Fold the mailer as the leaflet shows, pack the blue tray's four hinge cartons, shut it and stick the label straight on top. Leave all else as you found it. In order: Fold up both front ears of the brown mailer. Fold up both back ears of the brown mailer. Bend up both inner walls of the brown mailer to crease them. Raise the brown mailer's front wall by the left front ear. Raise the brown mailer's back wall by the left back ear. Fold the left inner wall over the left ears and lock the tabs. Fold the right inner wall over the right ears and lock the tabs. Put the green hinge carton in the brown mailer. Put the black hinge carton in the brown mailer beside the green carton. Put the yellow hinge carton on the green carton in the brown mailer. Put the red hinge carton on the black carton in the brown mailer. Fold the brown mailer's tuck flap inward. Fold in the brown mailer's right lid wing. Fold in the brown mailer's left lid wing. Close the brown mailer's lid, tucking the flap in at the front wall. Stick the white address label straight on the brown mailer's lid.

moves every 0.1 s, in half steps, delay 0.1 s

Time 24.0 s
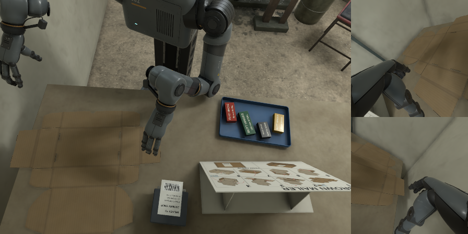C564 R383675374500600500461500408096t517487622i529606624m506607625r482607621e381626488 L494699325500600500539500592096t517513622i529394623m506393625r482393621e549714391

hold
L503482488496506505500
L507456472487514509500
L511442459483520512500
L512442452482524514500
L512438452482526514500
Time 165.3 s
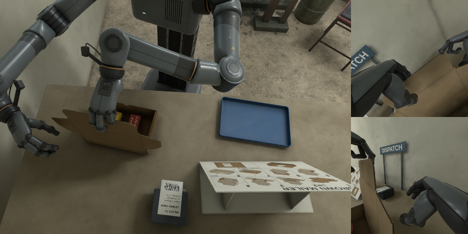C564 R414683313570571490523465409051t517513623i527580625m506581624r487540567e397666424 L460658322496598480520521596036t517480623i526427625m506427624r487460567e551652360

Lt500495500i500505500m500505500
hold
Lt500496500i500505500m500505500
Lt500497500i500505500m500505500
Lt500497500i500505500m500505500
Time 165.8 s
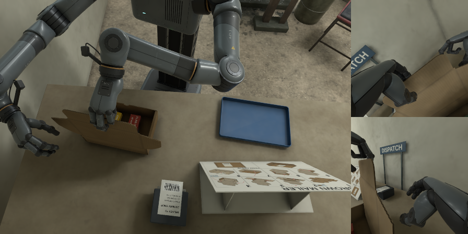C564 R414683313570570490523465409051t517513623i527580625m506581624r487540567e397666424 L460658323496598480520521596026t517475623i525433625m506433624r487460567e551652360

Lt500497500i500505500m500505500
L502500501t500497500i500505500m500505500
Lt500497500i499505500m500505500
Lt500496500i499506500m500505500
Lt500496500i499506500m500505500
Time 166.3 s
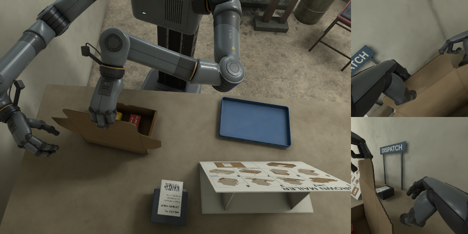C564 R414683313570570490523465409051t517513623i527580625m506581624r487540567e397666424 L460658323496598480520521596013t517470623i525441625m506441625r487460567e551652360

Lt500496500i499506500m500505500
Lt500496500i499506499m500505500
Lt500496500m500505500
Lt500496500
Lt500499500i500501500m500501500
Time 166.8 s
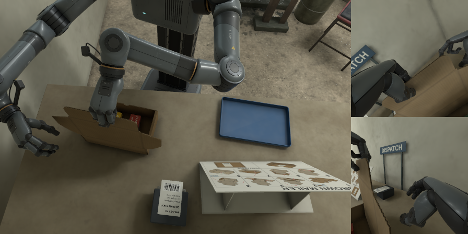C564 R414683313570570490523465409051t517513623i527580625m506581624r487540567e397666424 L460658323496598480520521596001t517465624i524448625m506448625r487460567e551652360

Lt500494498i500503499m500502498r500500499
Lt501488496i499507498m500505497r500500497
L500500500499500502500t502484494i499509496m500508495
L498500495490500502500m500507496r500500497
L497502492480500504500t502485494i499509496m500508496r500500497
L500504500473500505500t502485495r500500497
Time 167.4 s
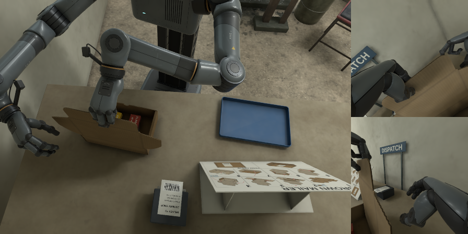C564 R414683313570570491523465409051t517513623i527580625m506581624r487540567e397666424 L460658321494596473520528594000t517463623i524449624m506448624r487460563e552653360

L501506512471500506500r500500497
L503508517472500507500r500500497
L502510514475500506500
R498500499 L500512513478500505500r500499497
L500514513478502505500
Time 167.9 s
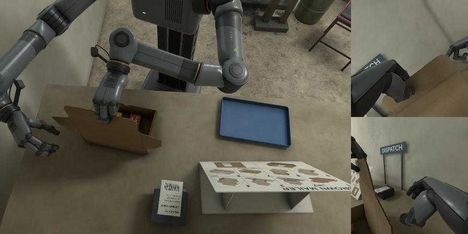C564 R414683314570571490523465409051t517513623i527580625m506581624r487540567e397666424 L460659324489586450517551584000t517463623i524448625m506448624r487460559e557656361

L501518512479502503500e514508502
L499520511479500503500i499510496r500499499e513506502
L500524509479500503500
L500526509479500503500
L500534509473500505500
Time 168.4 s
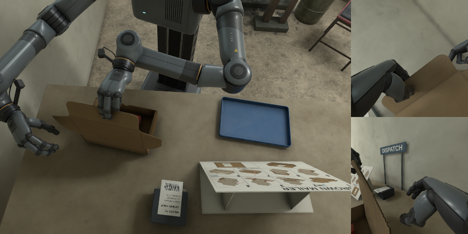C564 R414683314570571490523465409051t517513623i527580625m506581624r487540567e397665424 L461659327486573433515568572000t517462623i524447625m506448624r487458557e559658361

L500542509466500506500
L498550508464500505500
L497554505464500505500e500520504
R497504501 L497554501463500507500e496518505
R498500508 L498550499463500507500e491520505
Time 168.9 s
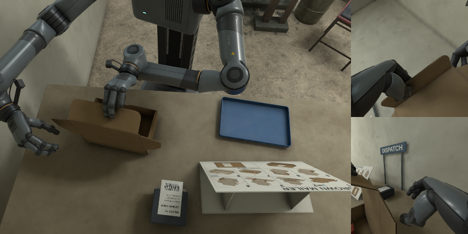C564 R414683314570571490523465409051t517513623i527580625m506581624r487540567e397666424 L461666330482545413509589544000t517461623i524447625m506447625r487458557e560663362

R498498517 L498546499469500505500e488520506
R501498525 L497546496473502505500t502485494i499510496m500509496r500499499
R504494533 L495546491476502504500
R508496535 L494548488479500503500
R503500521 L494538488490500502500
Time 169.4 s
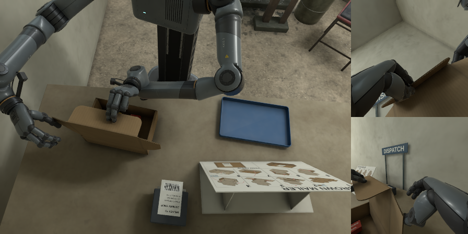C564 R415681322570571490523465409050t516514623i527580625m506581624r487540567e392669433 L461673329480517403503599516001t517462623i524445626m506444625r486457556e556667364

Rt501498500 L495528491
R498504499
Lt502487495i499514495
Rt501497500
R498502499
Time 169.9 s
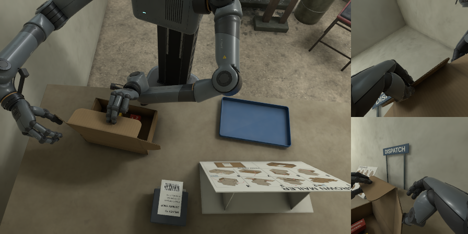C564 R415681323570571490523465409050t516514623i527580625m506581624r487540567e391669434 L461674328480514403502599514002t517461622i524443626m506443626r486457556e556668364

R507500512504506500500t501496500e483498525
R518500527509510500500e473498547
R530498530510510498500t502496501e475498548
R539498525511510496500t502499501 L496516498511500496500
R544502514511510496500i500499500m500498500 L497500501523500493500
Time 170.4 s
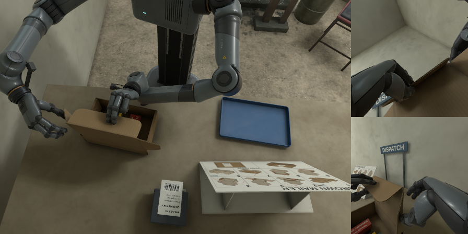C564 R421681329570571490516471406052t516513624i527580625m506581624r487540567e386669443 L461674329480515403502599514002t517461622i524443626m506442626r486457556e556668364

R546504502510510498500t502502500i500497500m500497500 L499484502536500490500e518482495
R540504495510510498500t501502500i500499500m500499500 L499480502540500490500e516478494
R537504493510510498500t501509499i500496500m500497499r500500498 L497480496539500492500
R532506489510510498500t502515498i499493500m500494499r500500497 L496482494537500491500
R529506485510510498500t502516498m500493499 L497484492537500493500t501489496i499509497m500508497
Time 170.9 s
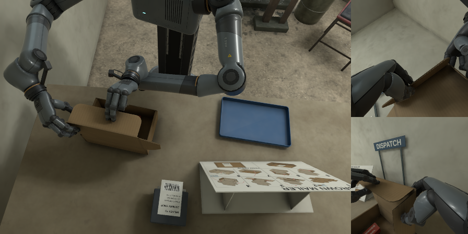C564 R431682329570571490507480402042t516518623i526577625m506577624r487540565e385667445 L461669329482544412509590543000t517462623i524446626m506446625r486457556e560664363

R522506482510510498500t502506500i500497500m500498500r500500497 L497484492534500494500t501496499i500503499m500502499
R517504484510510498500t501505499i500496499m500497500r500500497 L497484492530500492500t500501500i500499500m500499500
R511504486507508499500t501503500 L497482492525500494500t500501500i500498500m500498500e498482495
R511506487507508499500i500497500m500497500r500501498 L498482495521500497500t500502500i500498500m500498500
Rt501503500m500498500 L500484500517500497500t500502500i500497500m500497500
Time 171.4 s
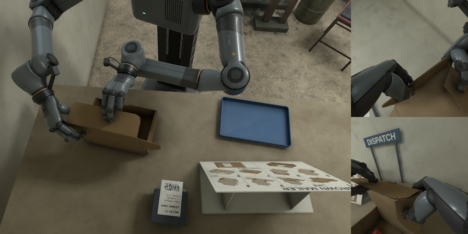C564 R435683325570570491499488401029t516525623i526570624m506571624r487540561e386666441 L461665328485565426513576564004t517464623i524443626m506443626r486457556e560661362

Rt501505499i500498500m500497500 L502484505512500497500t500506500i501493499m500493499r500501502
Rt501506499i500497500m500497500 L503476512510500498500t500512501i501487500m500488499r500501505
Rt501506499m500497500 L505470522508500497500t500516500i501484499m500486499r500501505
Rt501500500i500501500m500501500r500500501 L509462533508500497500t500511501i501490500r500501505
Rt501491501i501508500m500508501r500499504 L510460538507500499500t500505500r500501505
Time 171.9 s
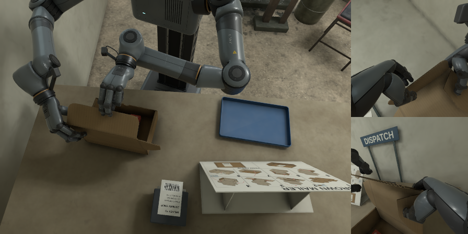C564 R435684324570570491498489401023t516529622i525568624m506568624r487541561e386666441 L462658333486573433515569571034t517478623i526428625m506429625r487458561e559659361

R498498504497498501500t500485501i501513500m500513501r500499505 L507474528504500500500r500501505e490488497
R496496509493494501500t500485501r500499505
R489496513491492500500t500488500
R487496514490490502500
R480496515490490502500t501496500 L498500499
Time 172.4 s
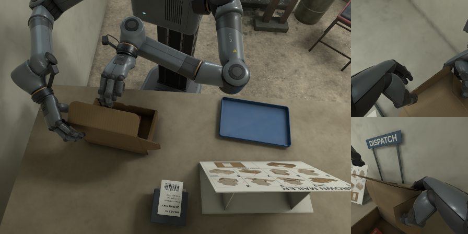C564 R434683326570570490502484401053t517511623i527580624m506580625r487540566e386666443 L463655337486574434515567572036t517479623i526427625m506427625r487459566e558657361

R475494515491490500500
R472494511491490500500t500501500
R472496507490492502500
R481498502495494502500t500504500
Rt500504500
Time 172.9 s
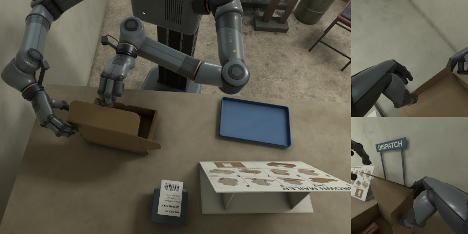C564 R427681329570571490512475404055t517509623i527580624m506581625r487540567e385668445 L463655337486574434515567572036t517479623i526427625m506427625r487459566e558657361

hold
R502500501
Rt500502500
R503500499t500503500 L502500501
R490492497 L513490495505506503500t500505500i500495499m500495500
R468480498 L536470486512516508500t500508500i501492499m500492500
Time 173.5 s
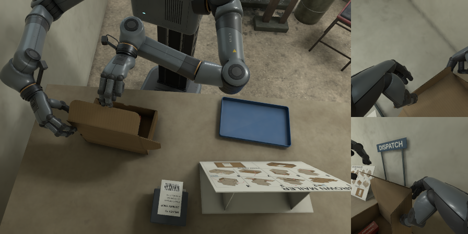C564 R427681329570571491512475404052t517512623i527580624m506581625r487540567e386668445 L463655337486574435516567573036t517479623i526427625m506427625r487459566e558657361

R452462499t500501500 L550462475516524512500t500508500
R446446501t500499500 L550470464517528515500
R456444503496506505500t500502500i500499500m500499500e488466507 L548486452519528516500e607494536
R476454508489514514500t500507500i500497501m500497500r500500499 L545500439520528514500
R500456513484518524500t500502500i500499500m500499500r500501500 L544512432520526514500
